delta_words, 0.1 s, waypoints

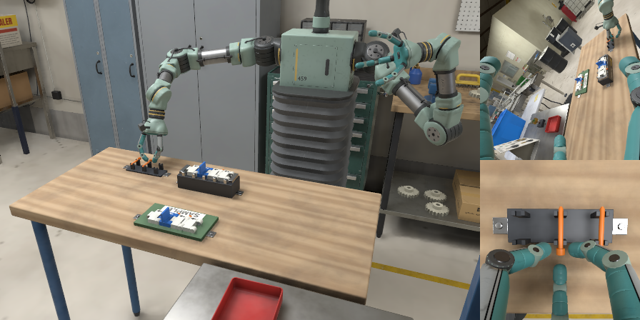R -334 636 1352, -13 93 -34, -64 18 75, 24, tips 0 -21 146, 17 10 147, -17 10 147. L 391 250 1212, -98 12 -15, -10 37 93, 142, tips 0 82 147, 71 -41 147, -71 -41 147. Base. Camera 1571, 0 43 90, 100 1 0

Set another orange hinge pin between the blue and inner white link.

R down 3 tipaway 0 close 8t500503500i496498499m504498499 L right 1 tipaway 0 B500500500
